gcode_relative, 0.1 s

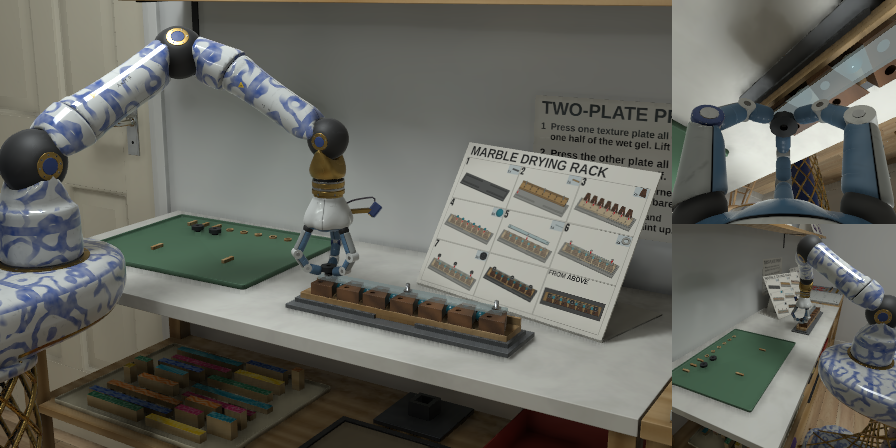R 420 -351 59, 0 1 -100, -94 -35 0, 26, tips 0 -21 132, 18 11 132, -18 10 132. Base. Camera -944 -1295 597, 80 54 -26, 56 -83 -1

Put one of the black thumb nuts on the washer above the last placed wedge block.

G91 G1 X0.4 Y-0.2 Z0.0 A-0.1 B0.0 C-12.1 S22.3
